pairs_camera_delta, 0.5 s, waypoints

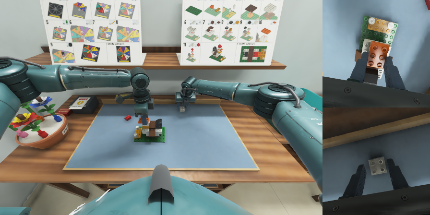R 138 -11 702, 1 48 88, 100 0 -1, 41. L -75 56 507, 0 75 67, 2 -67 75, 31. Base. Head 0 42. Camera 510, 0 -74 -67

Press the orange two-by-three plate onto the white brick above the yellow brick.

R: position x=+2 y=+14 z=+13 rotation rx=-4.0 ry=+0.2 rz=+0.3 grip=+1 | L: position x=+0 y=+0 z=+0 rotation rx=-0.1 ry=+0.1 rz=+0.0 grip=-30 | base forward=+0 left=+1 turn_left=+0.1 | head pan=+0.1 tilt=+0.0
